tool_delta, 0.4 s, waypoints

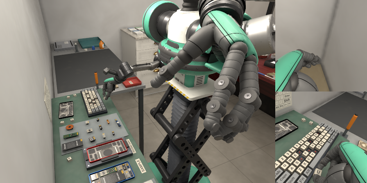R -192 557 933, -30 93 -22, -57 1 82, 3, tips 15 34 124, 16 60 125, 7 44 68, -10 41 60, -22 41 54. L 52 126 205, -65 68 -34, -42 5 91, 96, tips 15 12 123, 21 -106 124, 4 -106 125, -13 -107 122, -28 -104 102. Base. Camera 626, -1 49 87, 100 2 0

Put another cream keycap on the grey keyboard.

R520539507520500453497t501504499i500496499m500500500r500500500l500500500 L500500500 B500500500
